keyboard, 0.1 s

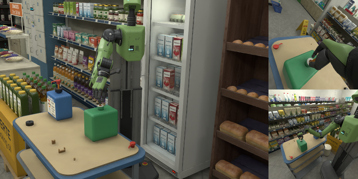R -175 575 1639, 2 100 -2, -34 -1 -94, 9, tips 15 30 124, 16 65 125, 7 43 71, -10 40 62. Base. Camera 801, 1 29 96, 100 -2 0

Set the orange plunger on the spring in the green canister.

> r5 z8
